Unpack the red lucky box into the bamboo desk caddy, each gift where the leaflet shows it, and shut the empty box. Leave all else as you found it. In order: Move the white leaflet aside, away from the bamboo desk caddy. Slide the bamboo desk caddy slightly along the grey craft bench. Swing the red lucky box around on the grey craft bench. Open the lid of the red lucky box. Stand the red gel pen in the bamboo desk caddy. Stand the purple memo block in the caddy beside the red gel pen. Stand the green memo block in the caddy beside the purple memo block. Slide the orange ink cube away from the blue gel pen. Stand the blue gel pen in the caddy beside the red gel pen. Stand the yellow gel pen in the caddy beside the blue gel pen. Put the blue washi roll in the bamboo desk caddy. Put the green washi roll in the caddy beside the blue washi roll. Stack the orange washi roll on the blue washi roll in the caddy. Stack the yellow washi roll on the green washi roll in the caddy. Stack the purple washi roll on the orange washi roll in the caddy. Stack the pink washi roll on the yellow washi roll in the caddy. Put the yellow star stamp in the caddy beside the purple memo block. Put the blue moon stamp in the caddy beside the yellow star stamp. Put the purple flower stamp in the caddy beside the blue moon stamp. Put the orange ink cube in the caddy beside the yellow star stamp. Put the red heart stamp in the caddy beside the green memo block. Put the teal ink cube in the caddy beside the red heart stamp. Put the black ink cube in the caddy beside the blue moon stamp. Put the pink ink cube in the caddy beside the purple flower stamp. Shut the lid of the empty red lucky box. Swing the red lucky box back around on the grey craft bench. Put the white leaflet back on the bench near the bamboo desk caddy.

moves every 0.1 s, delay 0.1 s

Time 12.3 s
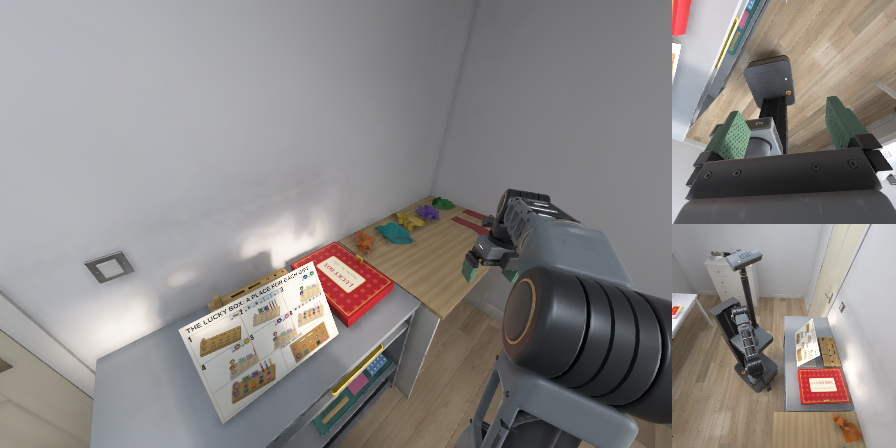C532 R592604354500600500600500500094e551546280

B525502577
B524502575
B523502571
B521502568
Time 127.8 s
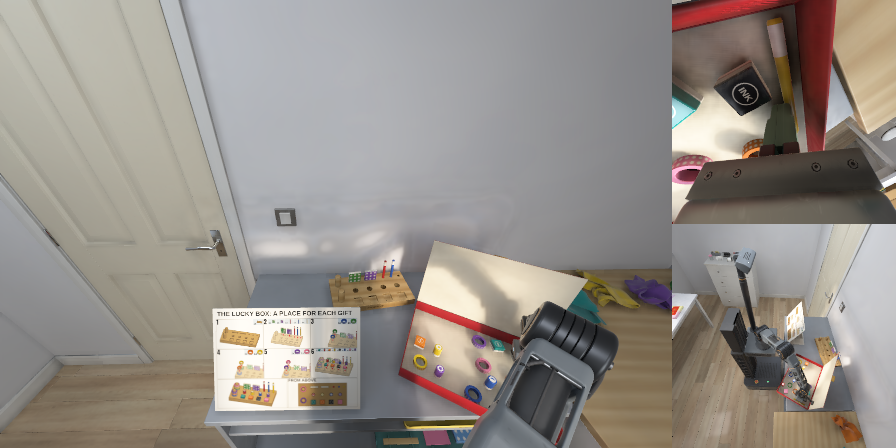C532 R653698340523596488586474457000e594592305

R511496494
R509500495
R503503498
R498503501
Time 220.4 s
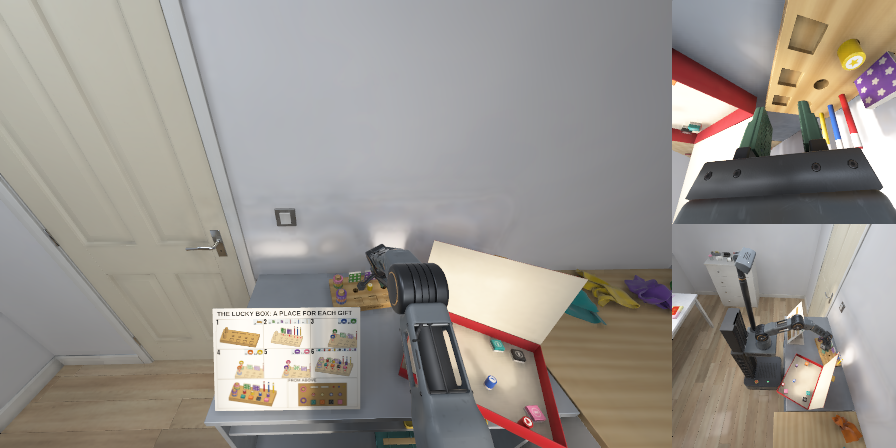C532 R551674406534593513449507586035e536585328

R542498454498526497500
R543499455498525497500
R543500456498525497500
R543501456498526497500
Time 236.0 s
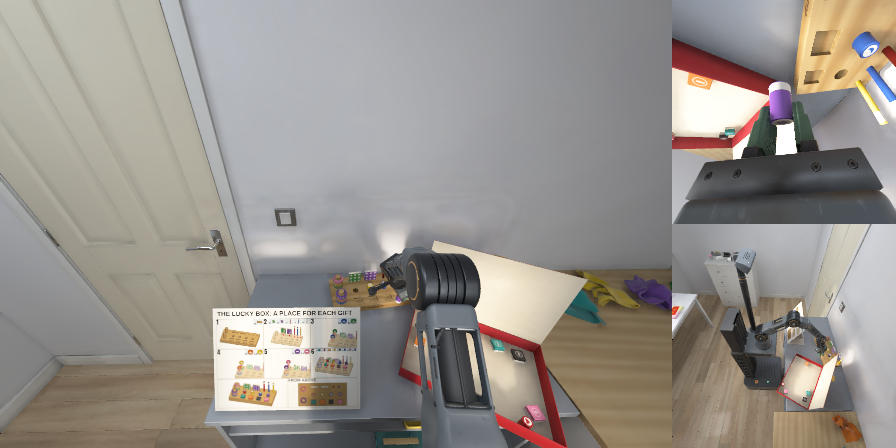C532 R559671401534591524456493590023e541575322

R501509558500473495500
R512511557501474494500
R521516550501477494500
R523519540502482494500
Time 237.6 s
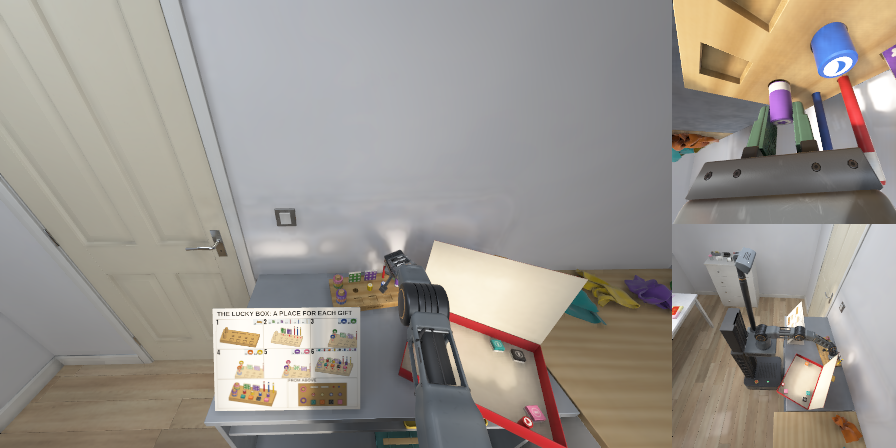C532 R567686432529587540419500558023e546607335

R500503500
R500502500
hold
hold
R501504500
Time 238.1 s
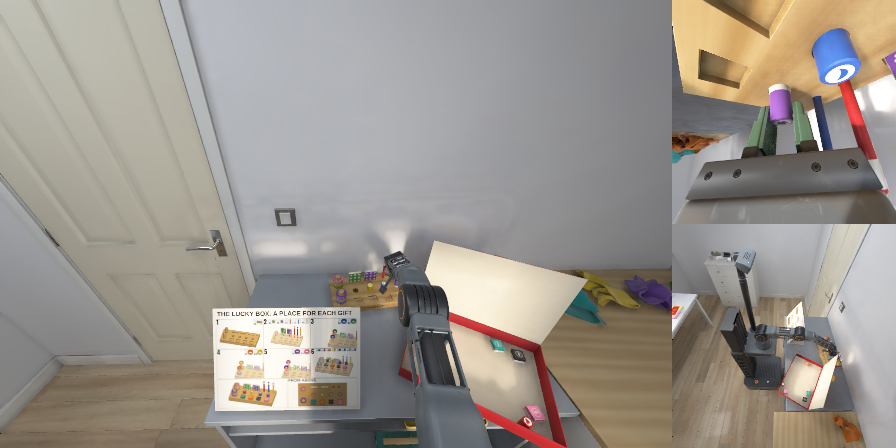C532 R567687432529587540419500558023e546608335

R501507500
R500509500
R500507500500500500510
R500504500500500500508
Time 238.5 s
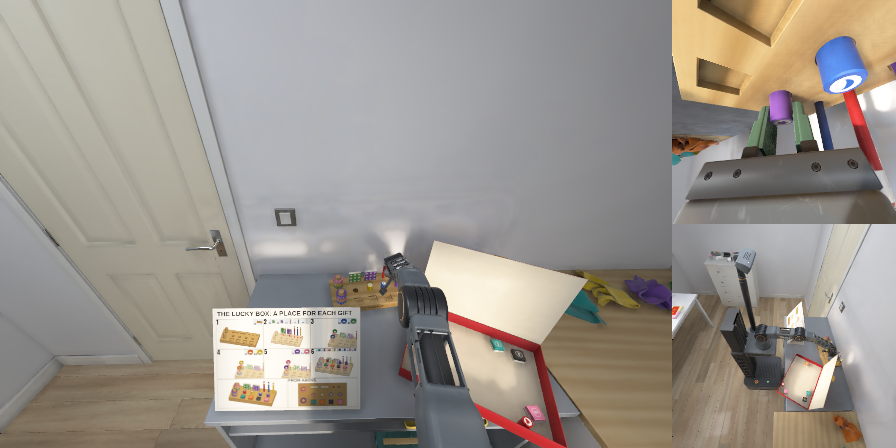C532 R567690432529587540419500558023e546610335

hold
R500501500
hold
hold
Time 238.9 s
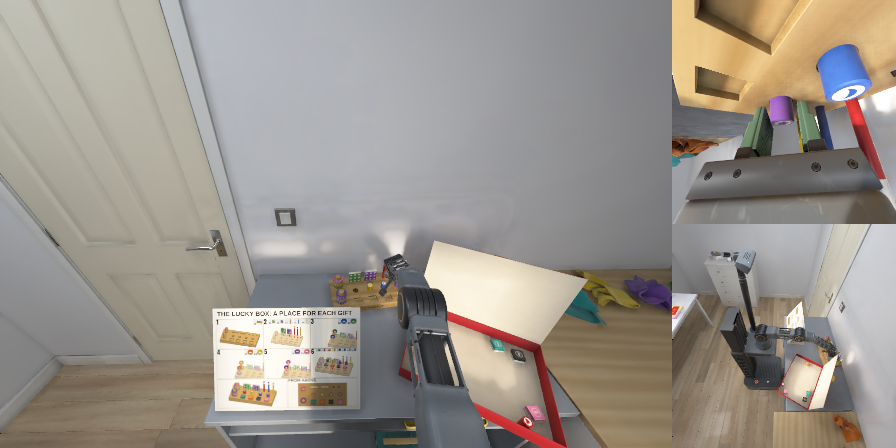C532 R567691432529587540419500558031e546611335

hold
hold
R500491500
R499481499
R496473497500501501500
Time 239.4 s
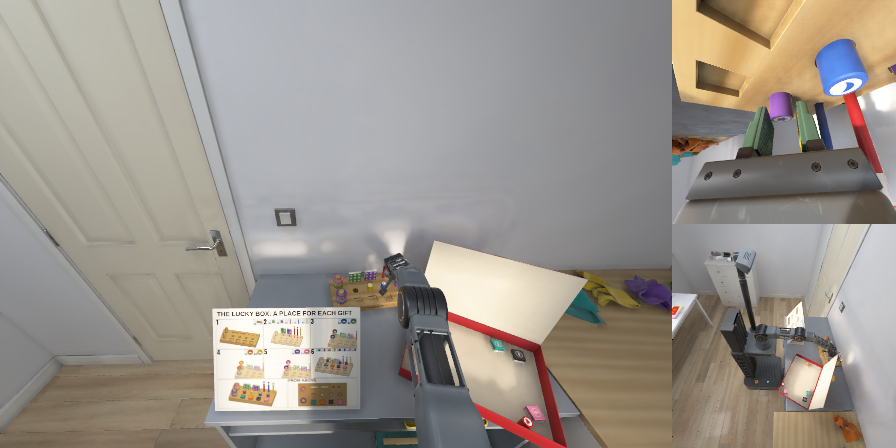C532 R567687432529587540419500558031e546608335

R491472492498503502500
R482474481495507506500
R473478469493511509513
R469483458492515511500
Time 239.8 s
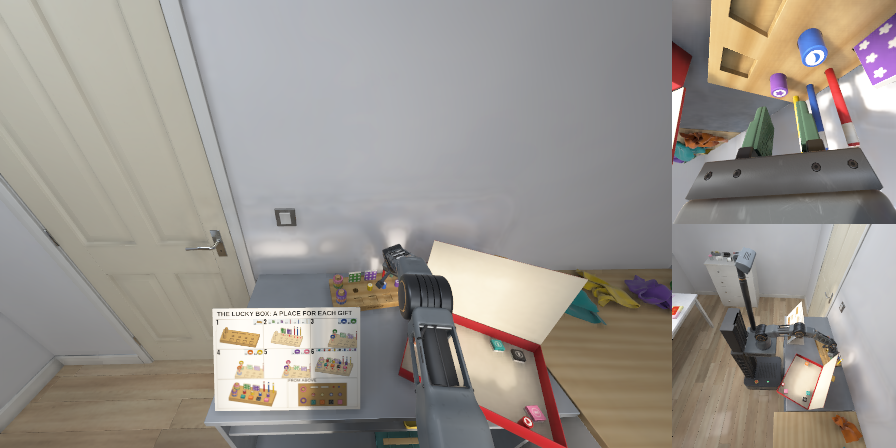C532 R562677426526590534423498564031e544598333

R472488450491518512500
R482493448491522511500
R492497449492524510500
R504502453494525510500
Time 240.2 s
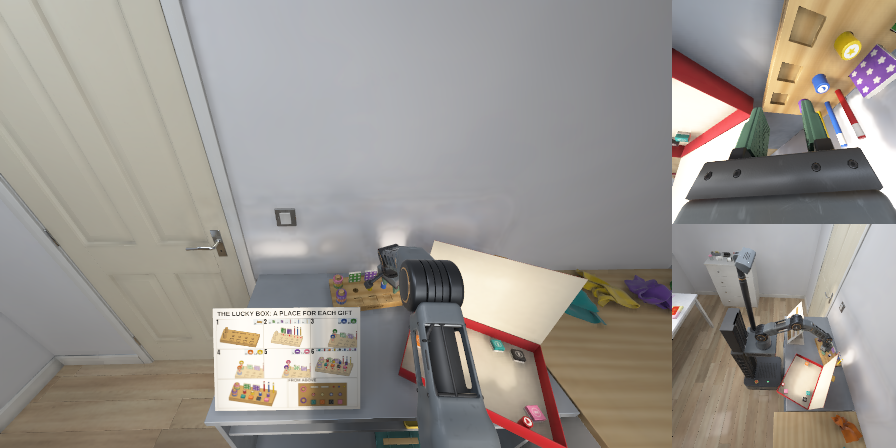C532 R552672406519597517445496583044e541581326

R514504458496526509500
R521506463497527508500
R524508466498527507500
R525509468499527506500
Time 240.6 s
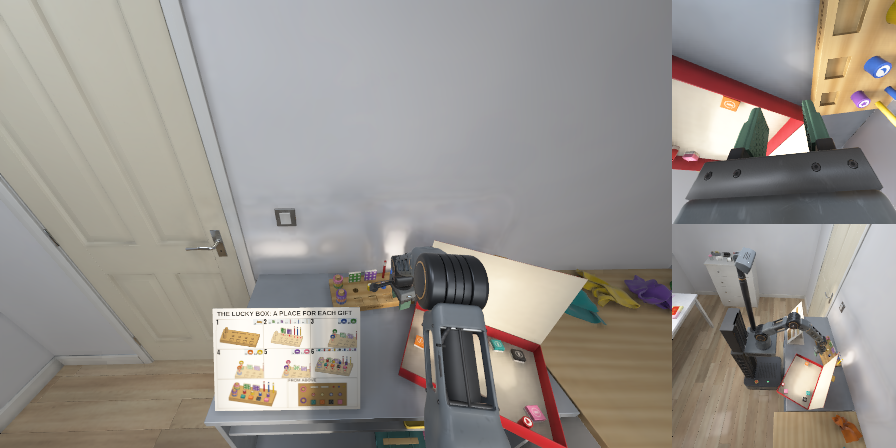C532 R558674388511599507481495598044e545572319

R524509469499527505500
R521509469499527505500
R518510469499526505500
R514513471498524505500
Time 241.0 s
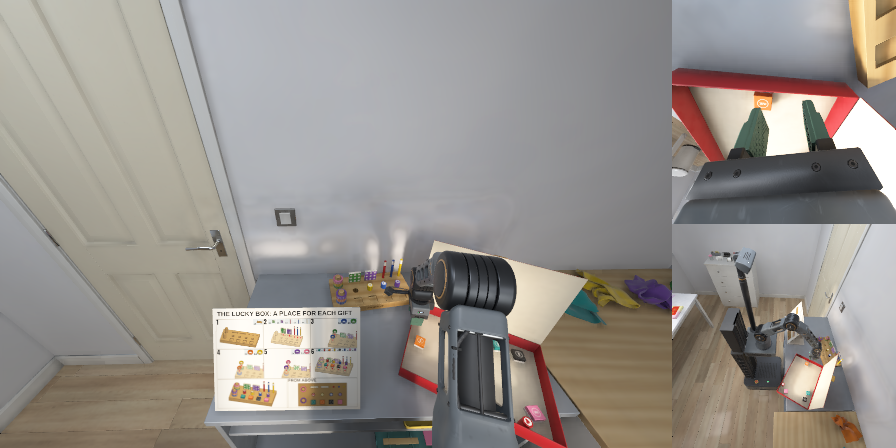C532 R568678375505600503522496598044e551568315

R510516476498521504500
R506519484499514503500
R504518492499508501500
R501511497
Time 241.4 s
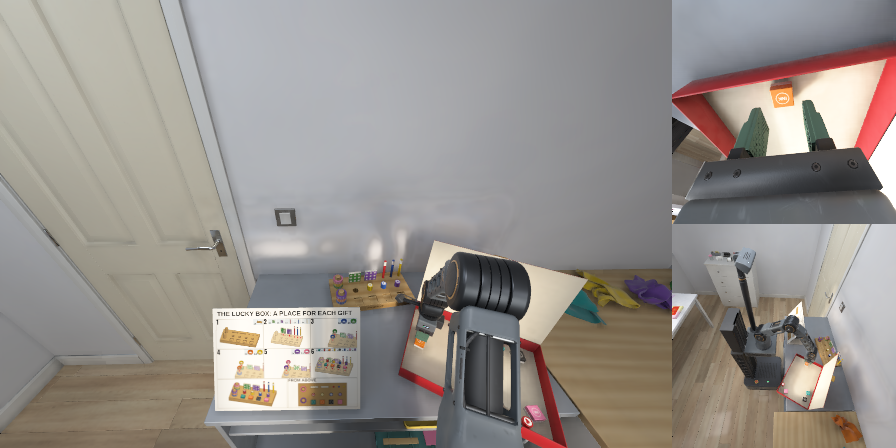C532 R572685366500600500546500589044e556569314

R500504499
hold
hold
R500508500
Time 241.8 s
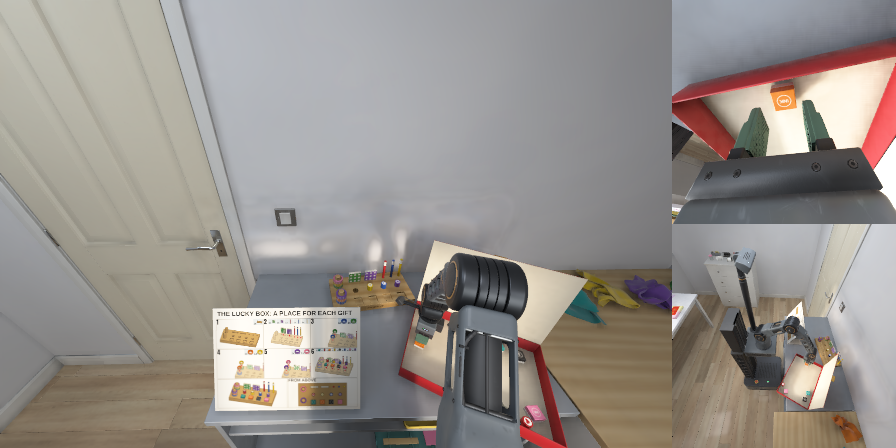C532 R572687365500600500548500588044e557570315

R500516500501500500500
R500520500
R501519500
R500516500
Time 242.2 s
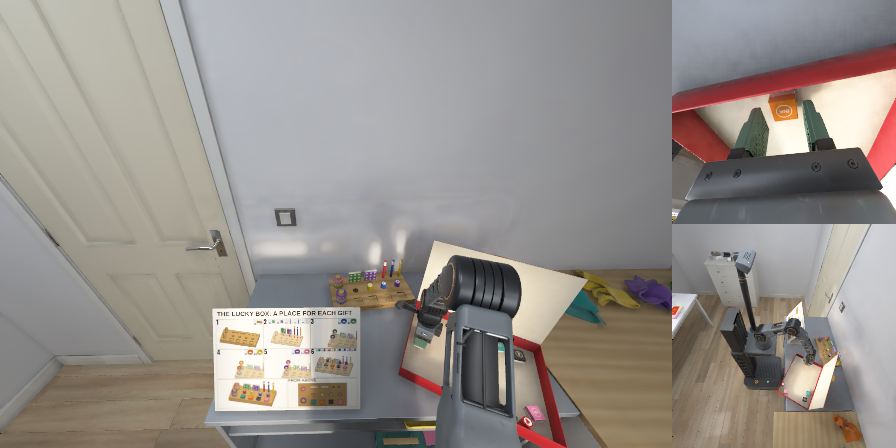C532 R572694365500600500548500588044e558573318

R500512500
R500506500
hold
hold
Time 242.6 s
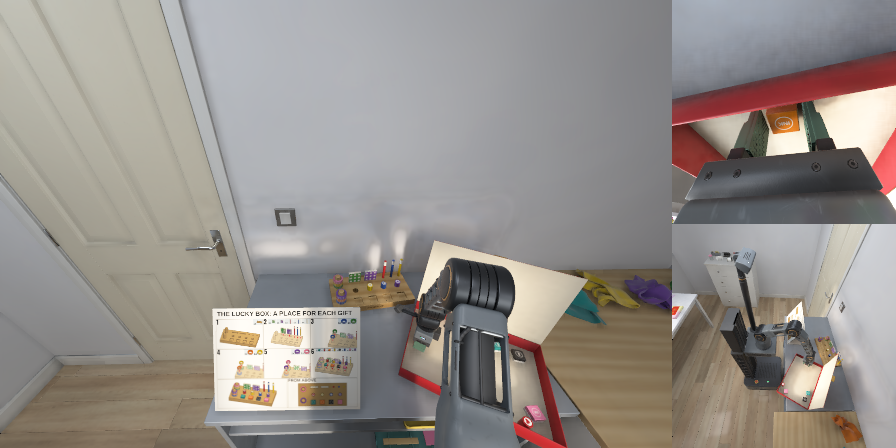C532 R572698365500600500548500588044e558577320

R500500500500500500495
hold
hold
hold
R500500500500500500495
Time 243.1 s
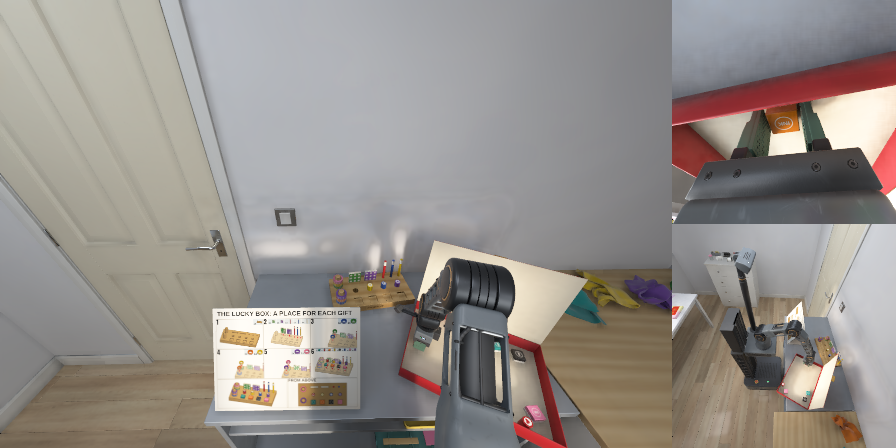C532 R572698365500600500548500588039e558577320

hold
R500500500500500500495
hold
hold
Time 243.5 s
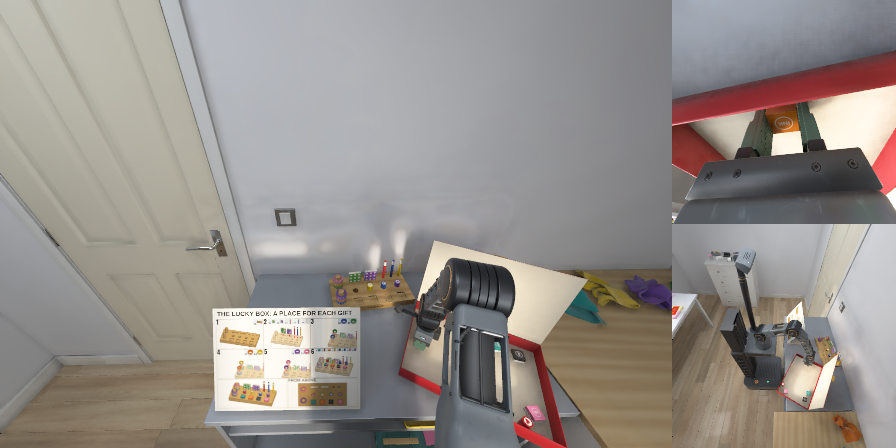C532 R572698365500600500548500588032e558577320

hold
R500491500500500500495
R500480500
R500469499
R499463500
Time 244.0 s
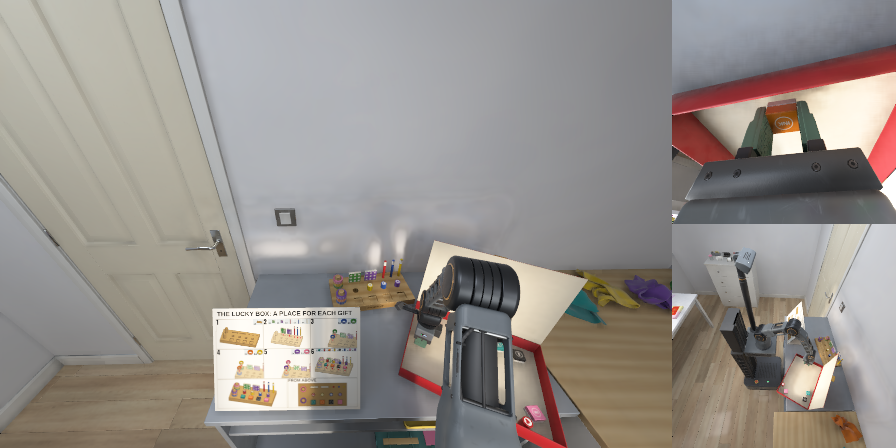C532 R572692365500600501548500588032e558574318

R496465505499498500500
R492472512499495500500
R483482523499490500500
R475490532499486500500
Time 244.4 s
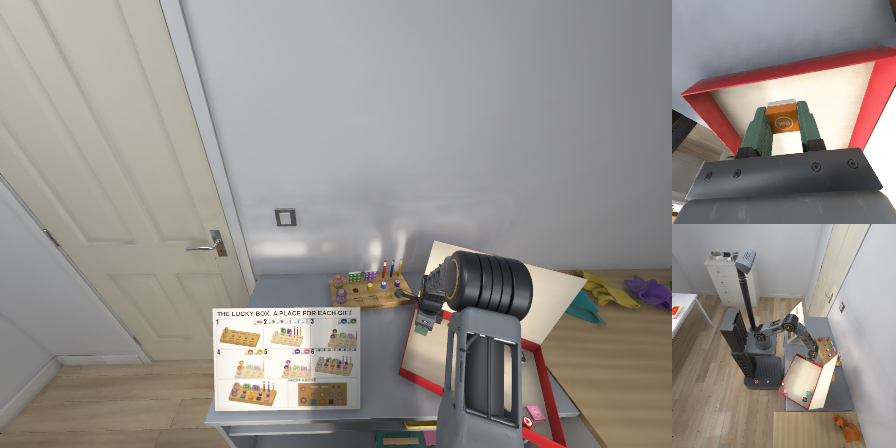C532 R569678369500600500543500590032e555567313

R468497539499483500500
R465501542500482501500
R465505543500483501500
R465506543500483501500
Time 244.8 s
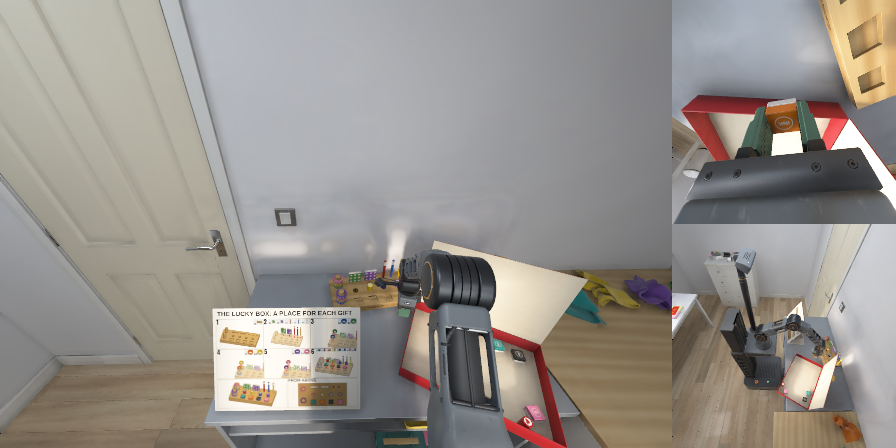C532 R556677385500600498519502598032e548573319

R465507544501482500500
R466508543502483500500
R471513536502485500500
R477517527501487500500
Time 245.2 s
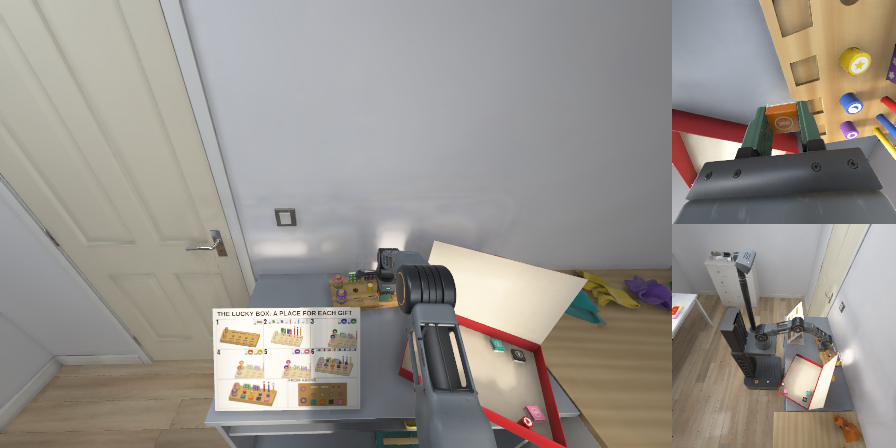C532 R541681403500600499494501600032e541587329

R486519516501492500500
R494518508501496500500
R499511503
hold
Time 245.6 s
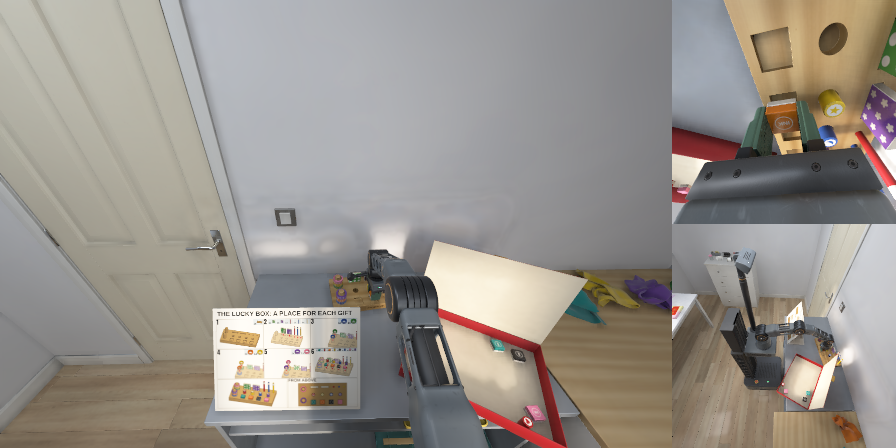C532 R535689410500600500483500599032e537601334

hold
hold
R501503500500500501500
R501506500499500501500
R501507500
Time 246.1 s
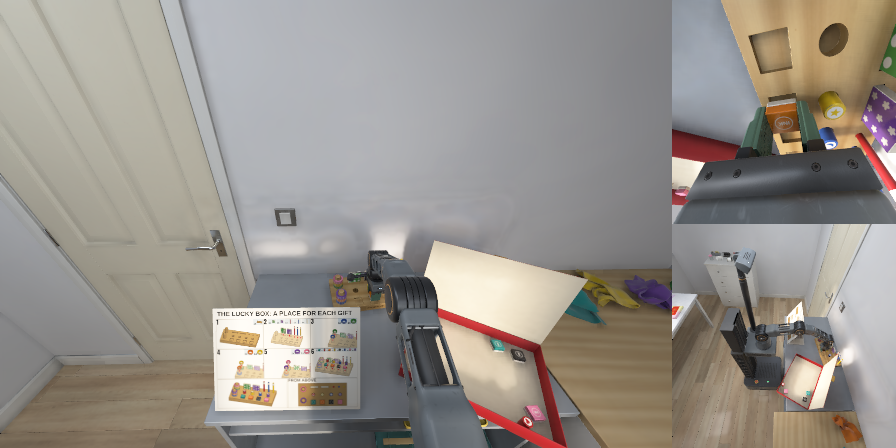C532 R536689410500600500483500599032e538601334

R500505500
R500504500
R500504500
hold
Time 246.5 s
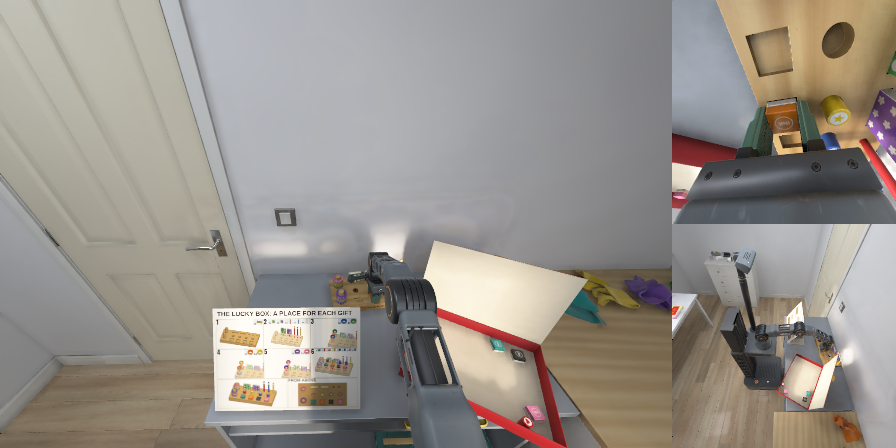C532 R536691410500600499483501599032e538603335

hold
hold
R500502500
R500504500500500500510
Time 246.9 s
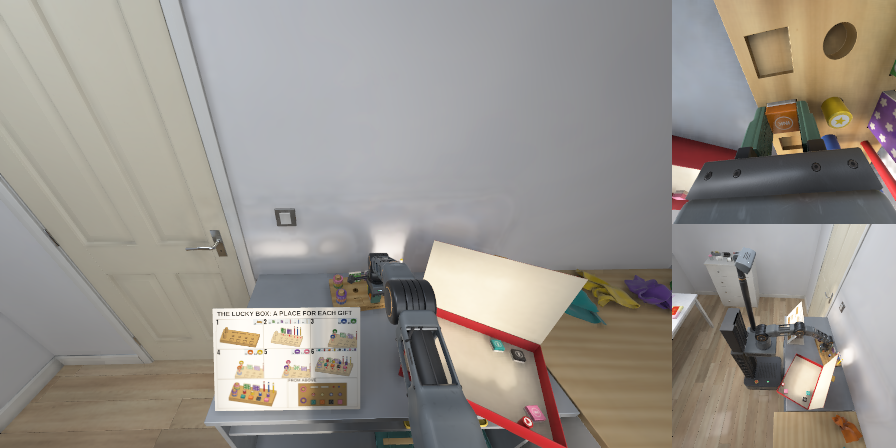C532 R536692410500600499483501599032e538603335

R500503500500500500507
hold
hold
hold
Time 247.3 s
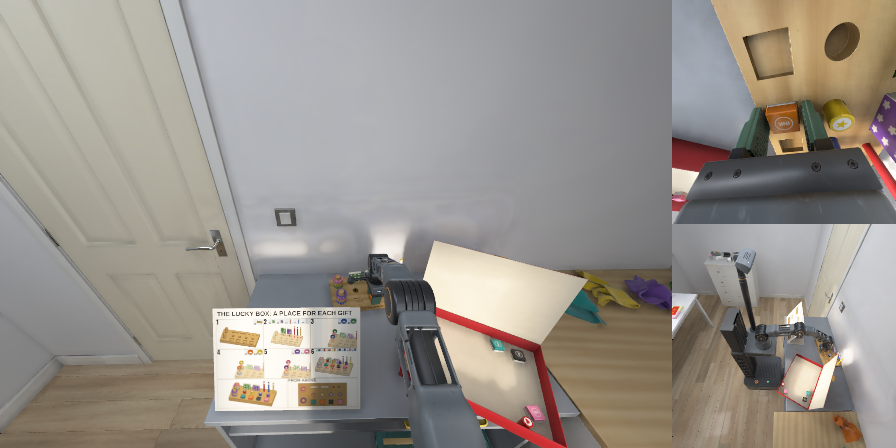C532 R536693410500600499483501599040e538604335

hold
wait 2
R500490500
R501480499500501500500
R507474493499505500500
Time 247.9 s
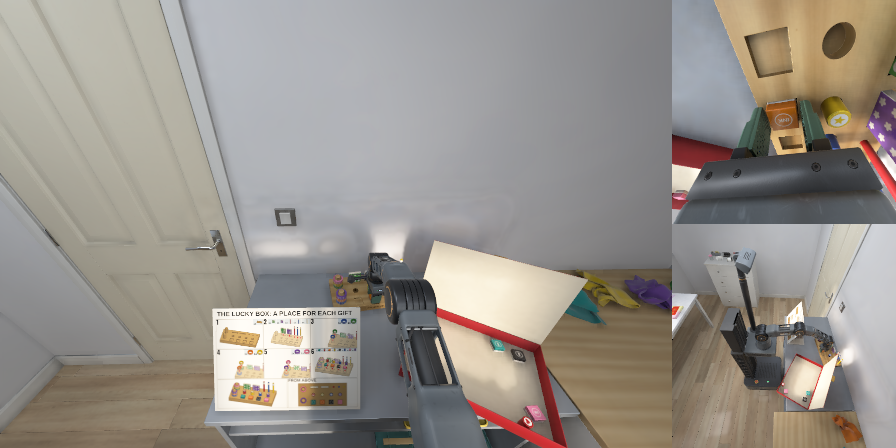C532 R536690410500600499483501599039e538603334

R516474486498511500500
R527478476496518499500
R536484466494524499495
R541490460494527499500
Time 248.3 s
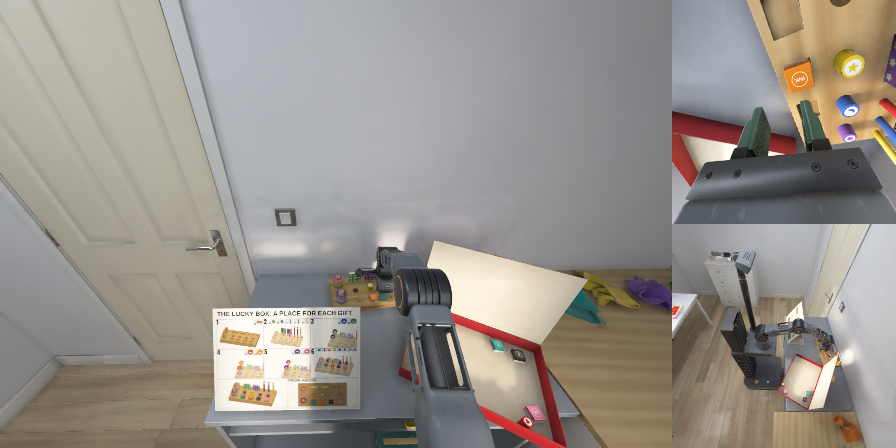C532 R544680402500600495504505600039e541591331

R543493458494528498500
R543495456494528498500
R543496455494528498500
R543497454495528497500
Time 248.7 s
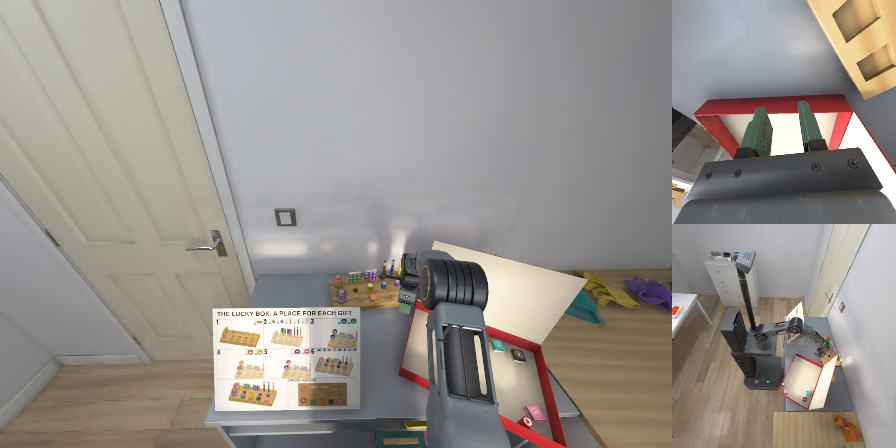C532 R565677381498599487548513587034e552576322

R542498454495527497500
R541499453495527498500
R542500454496527497500
R542500453496528497497
